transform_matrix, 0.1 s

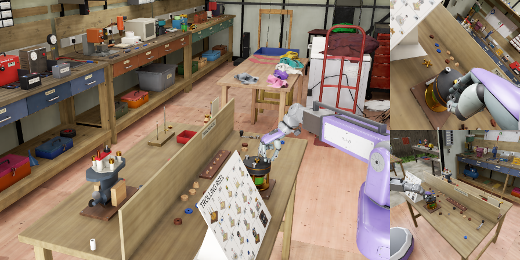R 509 -421 143, 0 -1 -100, 94 33 0, 14, tips 15 32 122, 24 63 123, 6 59 123, -8 31 78, -18 32 70. Base. Camera 216 1226 907, 33 -87 -36, -93 -36 0
matrix: -0.333 0.943 -0.002 0.509 0.943 0.333 -0.006 -0.421 -0.005 -0.004 -1.000 0.143; gripper: 0.014; thumb: 0.015 0.032 0.122; index: 0.024 0.063 0.123; middle: 0.006 0.059 0.123; ring: -0.008 0.031 0.078; little: -0.018 0.032 0.070
base: 0.000 0.000 0.000

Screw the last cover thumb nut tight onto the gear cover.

matrix: 0.027 1.000 -0.006 0.510 1.000 -0.027 0.004 -0.420 0.004 -0.006 -1.000 0.143; gripper: 0.004; thumb: 0.016 0.043 0.118; index: 0.023 0.058 0.122; middle: 0.006 0.056 0.121; ring: -0.008 0.031 0.075; little: -0.017 0.032 0.069
